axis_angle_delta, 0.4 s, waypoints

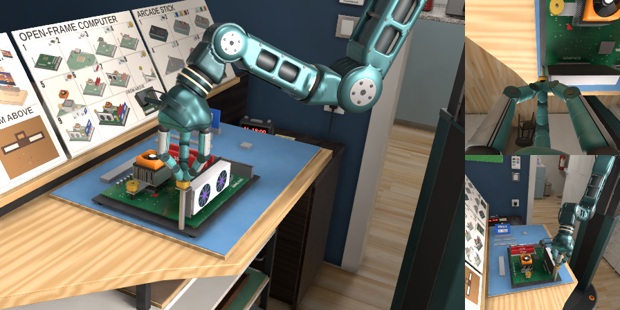R 496 108 144, 0 0 -100, -86 -51 0, 0, tips 0 -6 153, 6 3 153, -6 3 152. Base. Camera 478 946 563, -8 -91 -41, -100 5 7

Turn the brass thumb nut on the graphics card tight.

position: 0.0 0.0 0.3; rotation: -0.09 0.06 -0.99 0.5; gripper: 1.4; thumb: 0.0 1.7 -1.0; index: -2.2 -1.2 -1.6; middle: 2.0 -1.2 -1.5
